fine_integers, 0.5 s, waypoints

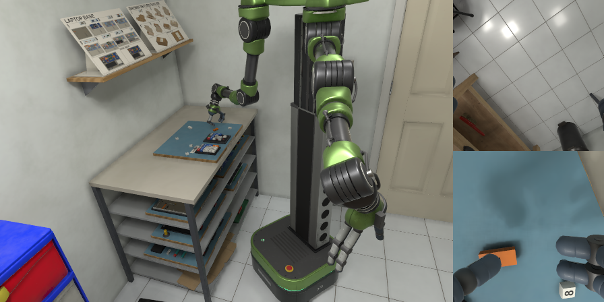R 139 -651 52, -11 -5 -99, -96 -25 12, 44, tips 0 -31 129, 12 30 131, -12 30 131. L 468 759 335, 0 -1 -100, -100 0 0, 126, tips 0 75 145, 12 -74 147, -12 -74 147. Base. Camera 931 1069 906, -38 -78 -49, -87 48 -10
13887,-65136,5206,23978,-18579,-927,4443,0,-3121,12942,1151,3032,13057,-1152,3033,13093,46787,75913,33474,22176,-22153,2,12610,0,7517,14544,1152,-7408,14653,-1152,-7408,14653,0,0,0

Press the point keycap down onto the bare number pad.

13537,-64941,3006,23963,-18496,-1265,4451,0,-3116,12949,1152,2966,13050,-1151,2969,13087,46816,75962,33462,22192,-22163,-2,12610,0,7519,14542,1152,-7410,14652,-1151,-7410,14652,-13,-13,-8
